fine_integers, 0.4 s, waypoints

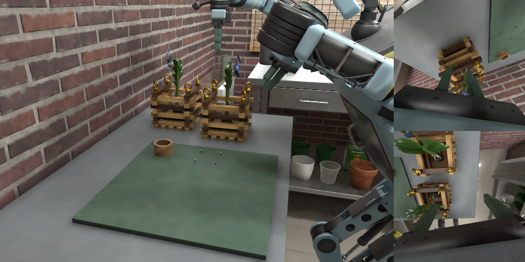R 534 -284 287, 0 0 -100, 0 -100 0, 110. L 367 -103 184, 54 -10 -83, 64 70 34, 33. Base. Camera 488 959 433, 9 -93 -36, -100 -10 0
53353,-28388,28663,-31412,5,-6,11000,36725,-10339,18425,10306,23509,1838,3295,0,0,0

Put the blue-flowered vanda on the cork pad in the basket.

53359,-28377,28672,-31415,7,-10,11000,29305,-8371,17865,17296,24468,1034,3295,2,6,0
